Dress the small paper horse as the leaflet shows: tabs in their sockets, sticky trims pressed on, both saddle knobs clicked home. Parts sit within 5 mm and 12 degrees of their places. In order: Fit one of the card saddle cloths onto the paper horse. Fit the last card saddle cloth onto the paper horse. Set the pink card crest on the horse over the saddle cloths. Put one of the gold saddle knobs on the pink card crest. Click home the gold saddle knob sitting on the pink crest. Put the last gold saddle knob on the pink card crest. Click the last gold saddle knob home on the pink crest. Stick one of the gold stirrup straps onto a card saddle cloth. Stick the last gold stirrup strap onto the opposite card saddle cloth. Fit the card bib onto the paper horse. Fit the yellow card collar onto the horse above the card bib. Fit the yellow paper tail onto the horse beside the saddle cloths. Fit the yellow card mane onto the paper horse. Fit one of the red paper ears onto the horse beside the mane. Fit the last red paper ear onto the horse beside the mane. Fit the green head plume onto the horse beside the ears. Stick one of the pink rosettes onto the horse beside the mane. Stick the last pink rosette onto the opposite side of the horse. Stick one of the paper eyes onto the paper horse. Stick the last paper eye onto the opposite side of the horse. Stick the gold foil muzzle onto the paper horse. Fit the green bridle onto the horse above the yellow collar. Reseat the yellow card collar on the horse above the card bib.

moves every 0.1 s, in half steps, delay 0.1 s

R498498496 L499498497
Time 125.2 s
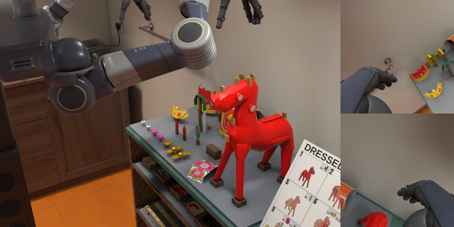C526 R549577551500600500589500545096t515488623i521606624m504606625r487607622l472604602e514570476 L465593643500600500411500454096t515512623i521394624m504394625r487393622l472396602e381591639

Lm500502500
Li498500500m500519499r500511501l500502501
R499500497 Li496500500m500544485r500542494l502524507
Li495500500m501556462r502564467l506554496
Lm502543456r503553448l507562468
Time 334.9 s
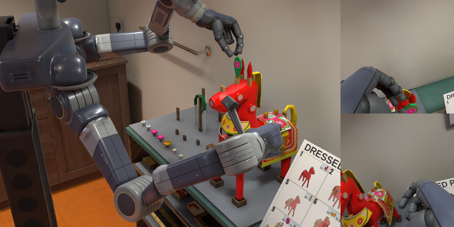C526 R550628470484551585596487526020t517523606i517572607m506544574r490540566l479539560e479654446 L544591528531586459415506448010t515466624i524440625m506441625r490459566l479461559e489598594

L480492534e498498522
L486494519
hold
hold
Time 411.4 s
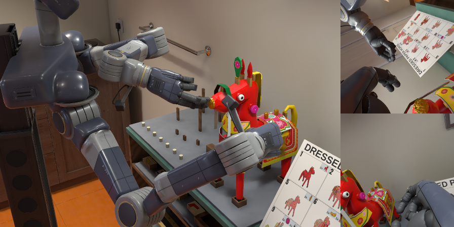C526 R550628470484551584596488526005t517533606i518561607m506544574r490540567l479539560e480658440 L516614504581532548452491587075t515498624i524408625m507409626r490460566l479461560e485597576

hold
hold
Ri499501501
Rt500494506i499509505m500501504
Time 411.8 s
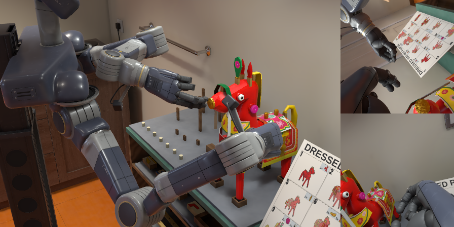C526 R550628470484551584596488526005t517533606i518561607m506544574r490540567l479539560e480658440 L515614504581532548452491587075t515498624i524408625m507409626r490460566l479461560e484596575

Rt500474516i497527510m498511523r499502514l500499504
Rt498448511i499549506m496546540r497524541l499507529
Rt495441496i503553497m497574531r494565545l495540545
Rt497456487i505536493m499573511r498588522l489578526
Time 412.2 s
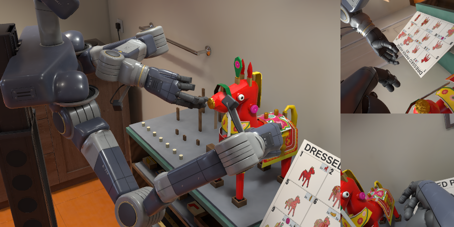C526 R550628470484551584596488526070t517497622i516598618m503567609r489548595l479539577e480658440 L515614504581532548452491587075t515498624i524408625m507409626r490460566l479461560e484596575

Rt498478487i504518493l490579496
Rt501493493i502511495m501518494l494549479
Rt501498496i501507496m501507496r501509494l500517485
Rt501499498m501504498l501505494
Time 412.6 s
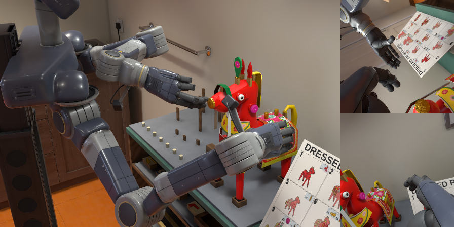C526 R550628470484551584596488526096t514464607i520628609m504628610r487629606l468622587e480658440 L515614504581532548452491587075t515498624i524408625m507409626r490460566l479461560e484596575

Re488492484
Re474484466
Re468478460
Re470472460
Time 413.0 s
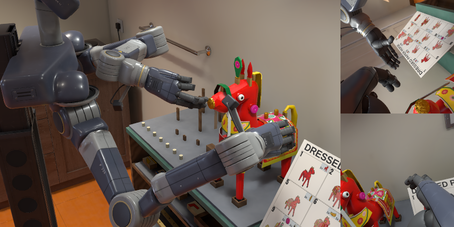C526 R550628470484551584596488526096t515464606i521630607m504631608r487631604l469625584e477656437 L515614504581532548452491587075t515498624i524408625m507409626r490460566l479461560e484596575

Re469470462
Re469466464
Re470464467
Re471462469
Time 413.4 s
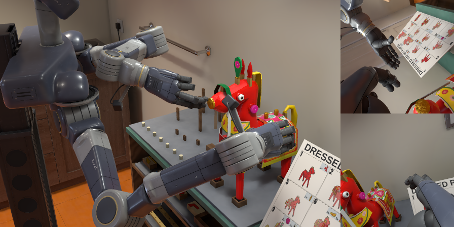C526 R550628470484551584596488526096t515464606i521630607m504631608r487631604l469625584e470649428 L515614504581532548452491587075t515498624i524408625m507409626r490460566l479461560e484596575

Re473460471
Re474456474
Re478448475
R497498503t500505505i500495505m500495505r500495505l502496505e481452480 L497498503t500494500i500505500m500506500
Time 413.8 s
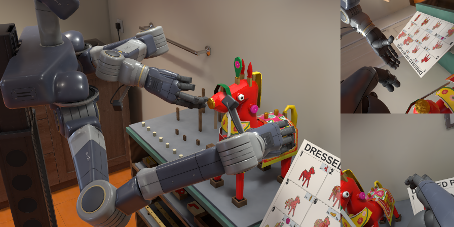C526 R550628470484551584596488526096t515464606i521630607m504631608r487631604l469625584e464640422 L515614504581532548452491587075t515498624i524408625m507409626r490460566l479461560e484596575

R496500505495502495500e484476489 L496498507495498503500t500488500i500512500m500512500
R495502509490504491500m500494504l502495505 L497496512490496507500m500512500
R494504515485508487500t500503503i500495504m500495504r500495504l501497504 L495496519484494514500t500489500i500511500m500512500
R492508521480510484500 L493498525479492517500t500490500i500512500m500513500
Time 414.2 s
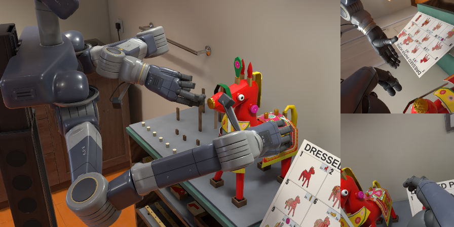C526 R550628471488556582596485525096t515468611i521625612m504625613r487626609l471620589e460634419 L515613505579538548450494586053t515487624i524419626m506420626r490460566l479461560e485597576

R492508523476512481500t500503502 L492496529476490520500t500491500i500512500m500513500
R492510523473512478500t500501500m500499500 L493496531473488521500t500491500i500513500m500513500
R489510524471512477500t500503502i500497502m500498501e470484489 L493496531471488521500t500490500i500511500m500506500
R489510524473512478500t500501501i501500500m500499500 L493498531473488523500t500490500i500506500m500506500e506514529
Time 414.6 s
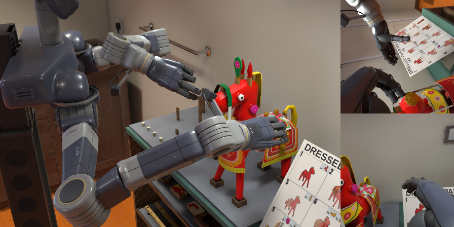C526 R549632475504571570595474520096t515471613i521621614m504622615r487622611l471619591e454634417 L514614511568559544444502583027t515477625i524434626m507435626r490460566l479461560e486600582

R489512524473512478500t500502501i500498501m500498501 L495496534473488523500t500498499m500503499
R491514524473512478500t500497498i500501499m500501499 L497498532473488521500t501500500i500501500
R489514524473512478500t500499500m500501500 L497500532473488521500t500499500i500502500
R490514522472510475500 L497500532473488523500t501494499i499504499m500503499r500500499l500500499e505522535
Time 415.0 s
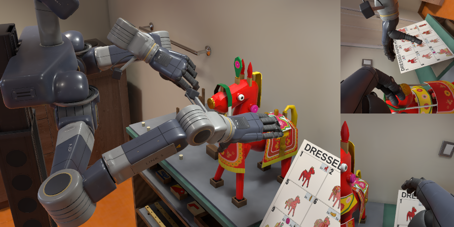C526 R548635480523582553591463518096t515472613i521620615m504621615r487622612l471619591e447629415 L512614517552578535436509576018t515472624i524438626m506439625r490460566l479461560e488604589

R488514521472510475500 L499502533473488523500t500499500i500501500m500500501e500508544
R488516520473510478500t500501500 L501502534471488521500t500498499i500501499m499500500r500500501l501500500e498510543
R486516519473508478500 L501502532471488521500t500496499i500502499m500501499r500500499l500500499e499522539
R487516517472506475500 L504506530473488523500t500501500i500499500m500499500r500500501l500500501
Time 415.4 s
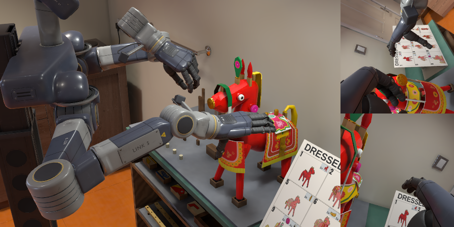C526 R547639483541585533585451521096t515472614i521621614m504622616r487622612l471619591e443622414 L512615524535591521427512568013t515468624i524441625m506440625r490460566l479461559e488607598

R485518515472504475500 L508508531473488523500t500498500i499500500m500501500l500500499
R486518513472504475500 L508510531473486523500t500495499i499502500m500503500r500499498l500500498
R485518508472504475500 L508510529473486521500t501492498i499504499m500504498r500500497l501500497
R484516506472502475500 L510512530473488521500t500501501i501498501m500498501r500500499l501500500
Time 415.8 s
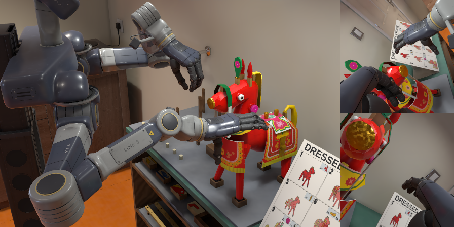C526 R545643485557581513576442529096t515472614i521621614m504622616r487622612l471619591e442629414 L513618530516599503419512557007t515464623i523442625m506442625r490459564l479461558e488616605

R484516504470500473500 L512514530473488523500r500500502l500500502
R482518503470498473500 L515514529473488523500t499505502i501496501l500500502
R480518503472498475500 L516514525473488521500m500499500l500500502
R481516501474496476500 L518514526473486521500l500500501
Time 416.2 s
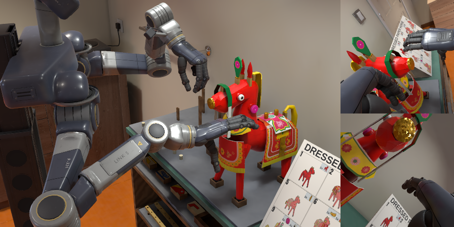C526 R542647485572569497563436543096t515472614i521621614m504622616r487622612l471619591e438645418 L516621535499598483412508547012t515466624i524440626m506440626r490459565l479461559e487626611

R479516500474494476500e453540520 L518516524473486521500
R480514498474494476500e459500505 L519516522474488520500
R484512499478496481500e479446478 L516514517479492517500
R485512502483494485500e498420470 L513510514484494514500
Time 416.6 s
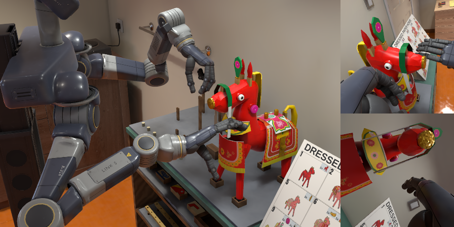C526 R539650485584554488550435558096t515472614i521621614m504622616r487622612l471619591e428652422 L520624539487592463407502538012t515467624i524439625m506440625r490459566l479461560e484636615

R487510502487494486500e503428474 L509508511486494513500
R485508500485494485500e505440483 L511512512484492512500
R482508503482492482500e506444485 L517514515481490515500
R482512505479488478500e505458491 L518516518478488519500
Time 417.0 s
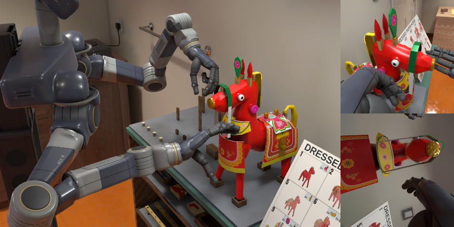C526 R536652485589543486540438567096t515472614i521621614m504622616r487622612l471619591e428637416 L523627540480585451406496533012t515467624i524439625m506440625r490459566l479461560e482642616

R481514509478486475500e505474495 L520518518473488521500
R482516513478484475500e507488498 L522520517473488521500
R484516520478482475500e515496498 L524520517473488521500
R487518523479482473500e528500497 L524522517473488521500
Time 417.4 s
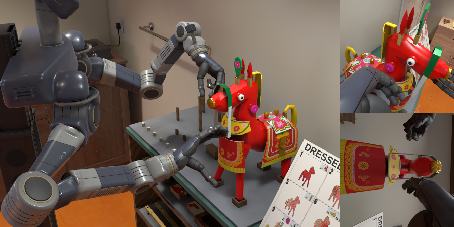C526 R533655487597524491521444580096t515472614i521621614m504622616r487622612l471619591e428630415 L528630543472570434404486526012t515467624i524439625m506440625r490459566l479461560e478650617

R492518527479482473500 L523522515471488521500
R495518532480482476500 L523522513471486521500
R496518534480482476500 L523524513473486523500
R496518534479482473500 L523524513473488523500
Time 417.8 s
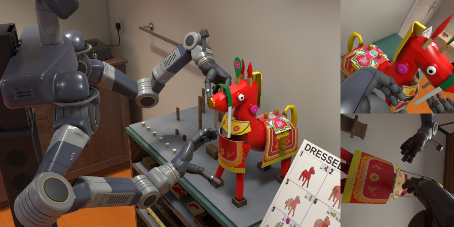C526 R532658494600504503499456590096t515472614i521621614m504622616r487622612l471619591e436630415 L534635546469548418405475521012t515467624i524439625m506440625r490459566l479461560e474658616

R500520535479482473500 L522524510473488521500
R502520536480482476500 L523524508473488521500
R502520538480482476500 L523524507473488523500
R503520540480482474500 L521524506473488521500
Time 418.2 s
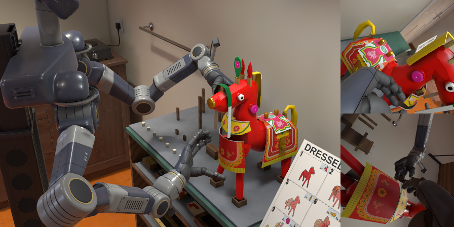C526 R532662502597486518479473594096t515472614i521621614m504622616r487622612l471619591e447632415 L540639547471525408409463519012t515467624i524439625m506440625r490459566l479461560e470665613

R505520541480482474500 L516522501476488518500
R506518539482482476500 L512518493479490515500
R508514538483482479500 L504512480487494511500
R513508535487486482500e543508516 L496504476495498505500
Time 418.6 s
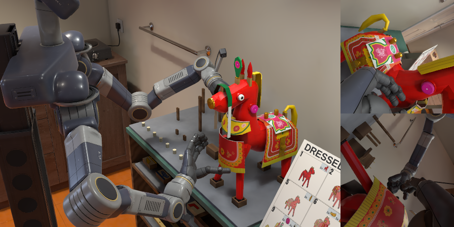C526 R533666511590472534462492592096t515472614i521621614m504622616r487622612l471619591e459635418 L544643546476505403413454519012t515467624i524439625m506440625r490459566l479461560e466670610

R520500526491492489500 L494500484
R522494519
R512494510
hold
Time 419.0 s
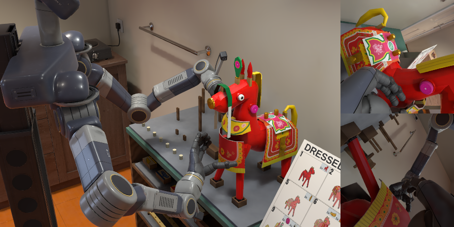C526 R538666517586467540457500590096t515472614i521621614m504622616r487622612l471619591e466635421 L544644543476504403414453519012t515467624i524439625m506440625r490459566l479461560e466671608

R498498501
hold
R499498502
R509494507501500498500
R518490509501498498500
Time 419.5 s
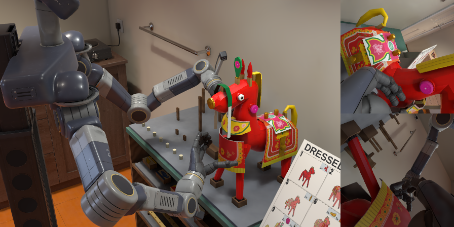C526 R538666517586468540457499590096t515472614i521621614m504622616r487622612l471619591e467635421 L543644543476504403414453519012t515467624i524439625m506440625r490459566l479461560e466671608

R523488513
R525488513501500498500
R523488513
R520490512
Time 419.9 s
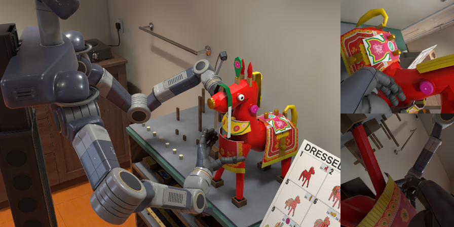C526 R544664519585466541457499590096t515472614i521621614m504622616r487622612l471619591e471635423 L544644543476504403414453519012t515467624i524439625m506440625r490459566l479461560e466671608

R514492510500498500500
R510494507
hold
R499496502
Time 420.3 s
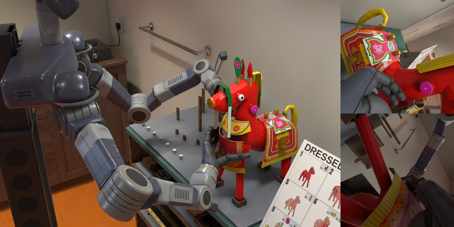C526 R547662521584466541456499590096t515472614i521621614m504622616r487622612l471619591e475635425 L544644543476504403414453519012t515467624i524439625m506440625r490459566l479461560e466671608

hold
hold
Rt500504503i500496503m500494504r500496503l500496503 L494500492
Rt500505503 L493500481501498498500
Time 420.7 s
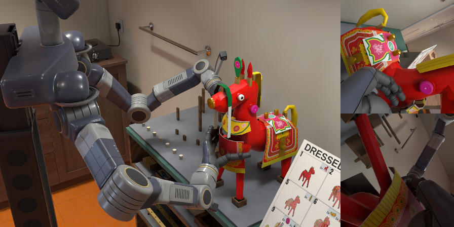C526 R547662521585466541456499590096t515472614i521621614m504622616r487622612l471618591e475635425 L543644543477504403414453519012t515467624i524439625m506440625r490459566l479461560e466671608

Ri500496503m500494504r500496503l500497503 L492500477
Ri500501500m500495504r500496503l500498503 L492498477501498498500
Rt500497498m500495503r500496503 L491498481
Rm500494503r500495503l501495504 L492500483
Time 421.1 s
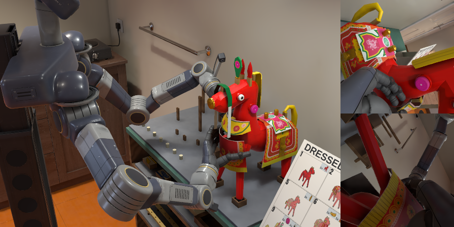C526 R547662521585466541456499590096t515476616i521618617m504615620r487618615l471615594e475635425 L542644538478505403413454518012t515467624i524439625m506440625r490459566l479461560e465673607

Rt500499500i500497501m500499500r500494504l501494504 L494500486
Rt500505503i500495502m500499500l500495503 L494498490
Rt500510505i500494503m500498500 L497498495
Rt500511504i500495502r500497501
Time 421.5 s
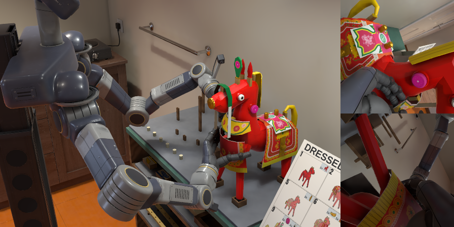C526 R547662521585466541456499590096t515476617i521616617m504612622r487612619l473605602e475635425 L541644535478505403413454518012t515467624i524439625m506440625r490459566l479461560e465673605

Rt500508503m500497501r501495501
Rt499508503i500492504m500495502l499502499 Lm500499501
R498500501i500492504m500494502 Lt500496500i500504500m500502501
Rt498506502r501496501 Lt500495500i500505500m500504500
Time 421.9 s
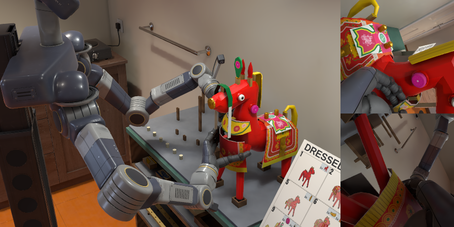C526 R547662521585466541456499590096t516479618i521617617m504612622r487612619l473604602e475634425 L541644534478505403413454518012t515467624i524439625m506440625r490459566l479461560e465673605

Rm500495501 Lt500495500i500506500m500505500
Lt500495500i500506500m500506500
Lt500495500i500506500m500505500
Rt498505501 Lt500499499i500503499m500501499
